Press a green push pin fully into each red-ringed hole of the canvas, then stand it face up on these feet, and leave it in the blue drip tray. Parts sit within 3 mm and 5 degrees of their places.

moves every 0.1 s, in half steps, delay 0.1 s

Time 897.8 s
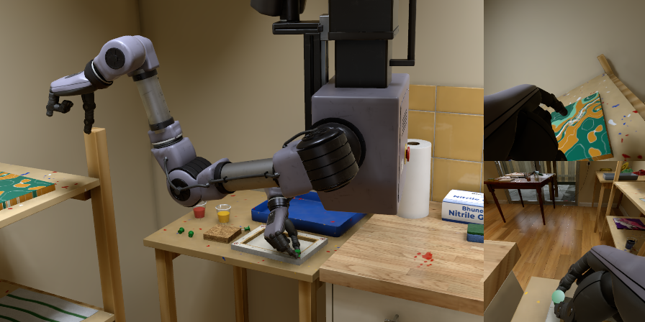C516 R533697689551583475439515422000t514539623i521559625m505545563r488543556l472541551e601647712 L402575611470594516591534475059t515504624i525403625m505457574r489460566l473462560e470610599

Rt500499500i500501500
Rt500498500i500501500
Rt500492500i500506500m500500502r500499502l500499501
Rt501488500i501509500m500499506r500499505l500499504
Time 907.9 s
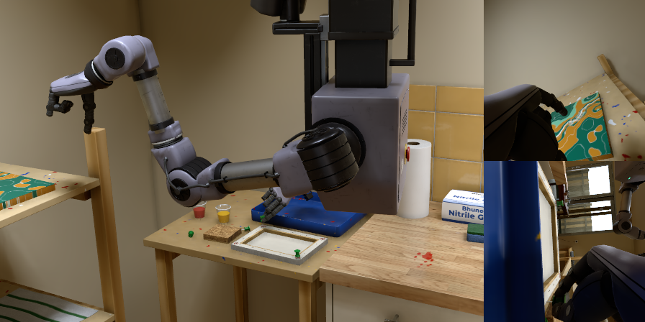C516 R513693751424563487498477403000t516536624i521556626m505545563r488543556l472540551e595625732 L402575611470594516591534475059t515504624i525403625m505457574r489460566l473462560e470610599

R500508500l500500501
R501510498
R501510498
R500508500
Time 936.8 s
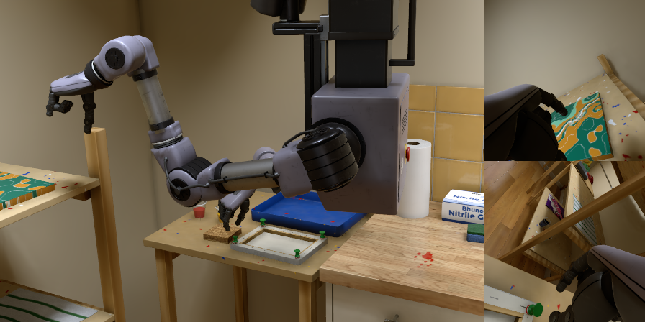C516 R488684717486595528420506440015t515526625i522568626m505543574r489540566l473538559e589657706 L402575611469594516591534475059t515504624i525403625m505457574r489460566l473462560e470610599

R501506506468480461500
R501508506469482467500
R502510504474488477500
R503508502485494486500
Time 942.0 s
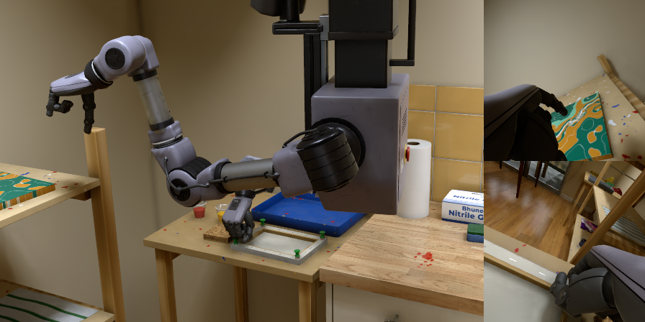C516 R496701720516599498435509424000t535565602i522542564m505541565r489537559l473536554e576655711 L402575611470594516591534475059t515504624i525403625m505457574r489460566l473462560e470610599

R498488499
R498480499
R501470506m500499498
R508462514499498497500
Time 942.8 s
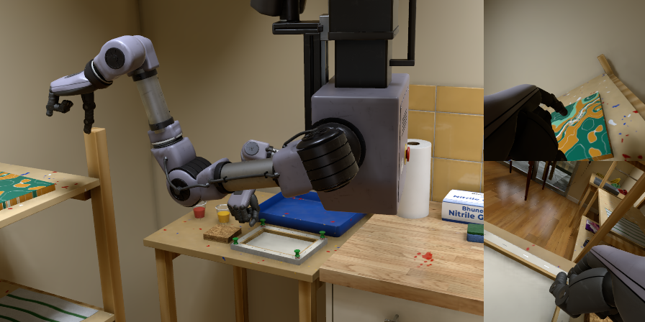C516 R503691731519598499441511420000t535565602i522542564m505540564r489537559l473536554e579646721 L402575611470594516591534475059t515504624i525403625m505457574r489460566l473462560e470610599

R563502596500486500500
R556514584499488502500
R539526562501492503500
R521536534
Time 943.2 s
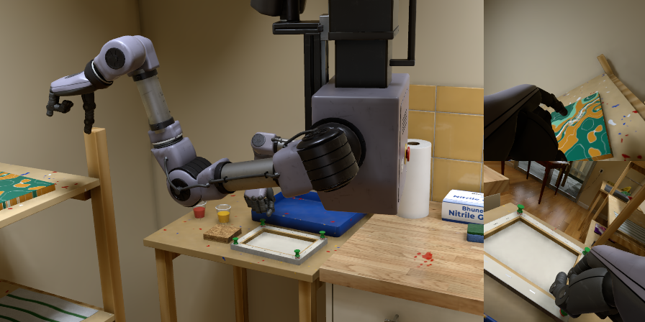C516 R516692751518598500449509415000t535565602i522542564m505540564r489537559l473536554e583635729 L402575611470594516591534475059t515504624i525403625m505457574r489460566l473462560e470610599

R505534510
R499524502
R500516500
R501512498
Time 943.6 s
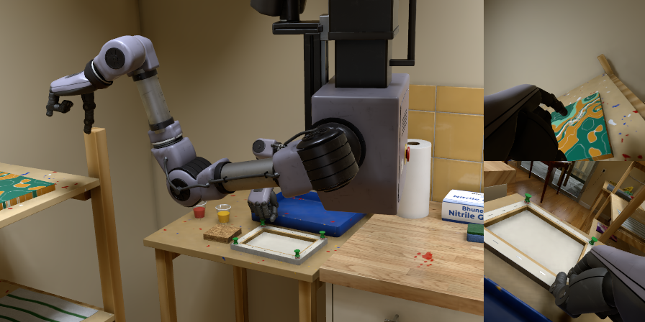C516 R517698754518598500450509414000t535565602i522542564m505540564r489537559l473536554e581637728 L402575611470594516591534475059t515504624i525403625m505457574r489460566l473462560e470610599

R501512498
R501512498
R505516496
R506520494501500498500
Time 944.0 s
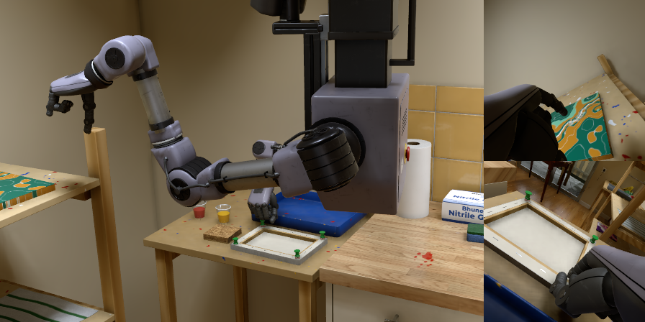C516 R517700754517599500450509414000t535565602i522542564m505539563r489537559l473536554e581638727 L402575611470594516591534475059t515504624i525403625m505457574r489460566l473462560e470610599

R504524493m500501502
R505528492m500501502
R505526492
R506520494
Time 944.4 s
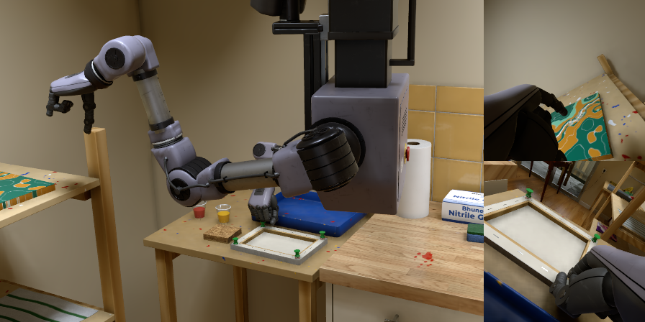C516 R517701754516599500450509414000t535565602i522542564m505539562r489537559l473536554e581639727 L401575611470594516591534475059t515504624i525403625m505457574r489460566l473462560e470610599

Rm500502503
hold
hold
R505512496m500502504
R502504497
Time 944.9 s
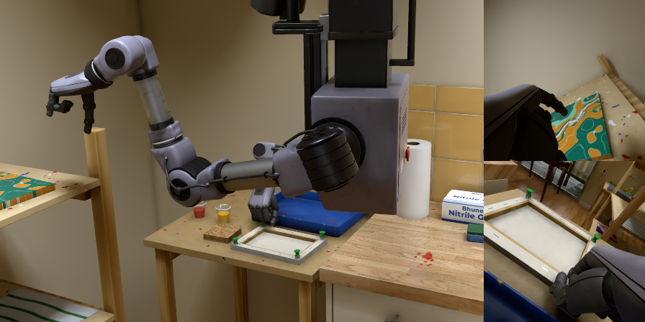C516 R517701754516599501450509414000t535565602i522542564m505539562r489537559l473536554e581638727 L402575611470594517591534475059t515504624i525403625m505457574r489460566l473462560e470610599

R501498498m500502504
R498490499m500502503
R498482499
R500476500m500500499
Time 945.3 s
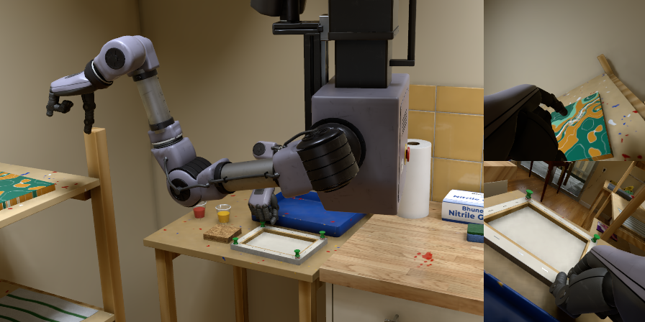C516 R517700754518598501450510414000t535565602i522542564m505542566r489537559l473536554e581638728 L402575611470594516591534475059t515504624i525403625m505457574r489460566l473462560e470610599

R509468496498496499500m500498498
R522462488494490501500m500498498
R552466469489478503500
R582476452482464503500m500500499
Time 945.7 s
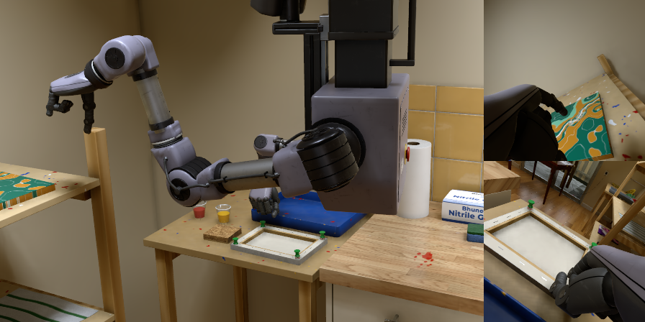C516 R521692752517599499455507411000t535565602i522542564m505540565r489537559l473536554e589628732 L401575611470594516591534475059t515504624i525403625m505457574r489460566l473462560e470610599

R595488442477458502500
R597494438476454501500
R599500436476454501500
R597508435476456501500
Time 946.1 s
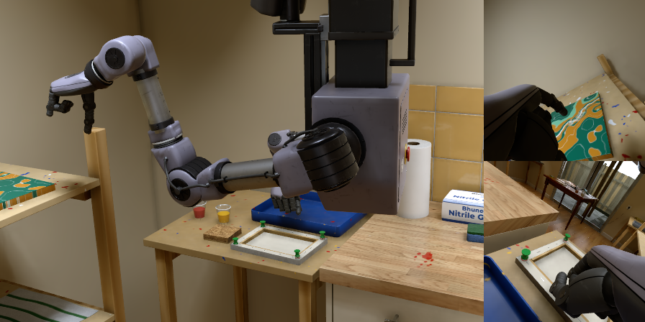C516 R541690739517598490485492401000t535565602i522542564m505540564r489537559l473536554e599608738 L402575611470594516591534475059t515504624i525403625m505457574r489460566l473462560e470610599

R585518440479462503500
R570530445483468504500
R542536463491480504500
R519538481495492504500
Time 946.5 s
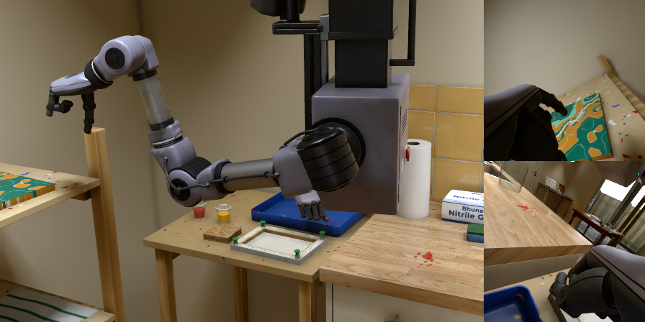C516 R558695726519597482512479403000t535565602i522542564m505540564r489537559l473536554e601603738 L402575611470594516591534475059t515504624i525403625m505457574r489460566l473462560e470610599

R504530493
R499520497
R500512500
R500510500
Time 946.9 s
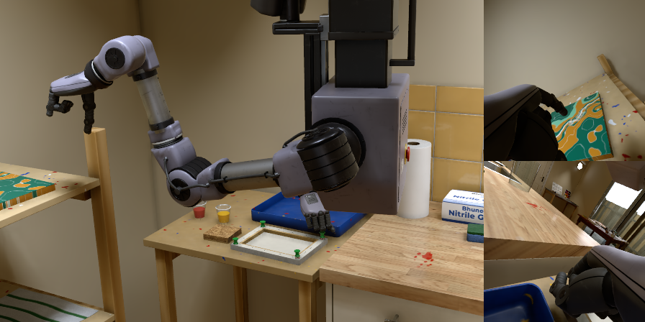C516 R559700724518597481514478403000t535565602i522542564m505540564r489537559l473536554e604613734 L402575611470594516591534475059t515504624i525403625m505457574r489460566l473462560e470610599

R500510500
R501512498
R501516498
R502518497
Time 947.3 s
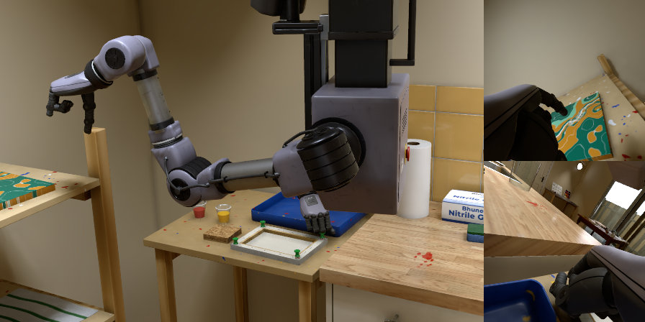C516 R559701724518597481514478403000t535565602i522542564m505541564r489537559l473536554e605615733 L402575611470594516591534475059t515504624i525403625m505457574r489460566l473462560e470610599

R502520497
R502520497
hold
Rm500499499
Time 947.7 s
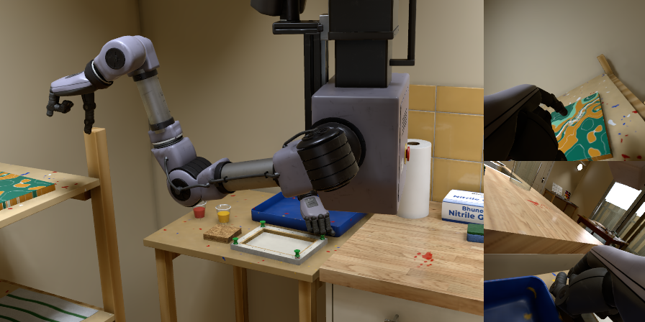C516 R559703724517596480515477404000t535565602i522542564m505541564r489537559l473536554e605618732 L402575611470594516591534475059t515504624i525403625m505457574r489460566l473462560e470610599

hold
hold
R501510498
R503504499
R502496501
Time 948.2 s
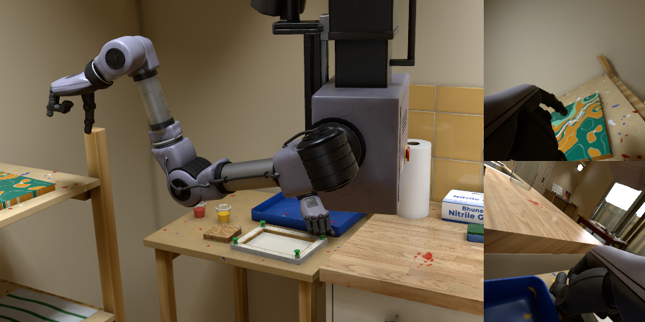C516 R559703724517597480515478404000t535565602i522542564m505540564r489537559l473536554e605617732 L402575611470594516591534475059t515504624i525403625m505457574r489460566l473462560e470610599

R502490501
R500482500
R497476501
R487468501499500497500m500501501
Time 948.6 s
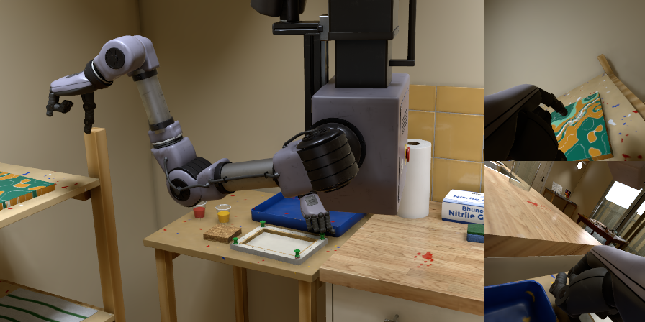C516 R559700724518597481514479403000t535565602i522542564m505540563r489537559l473536554e604612735 L402575611470594516591534475059t515504624i525403625m505457574r489460566l473462560e470610599

R472458499497500493500
R451444495495500492500
R434432489496502495500
R422430485498504496500
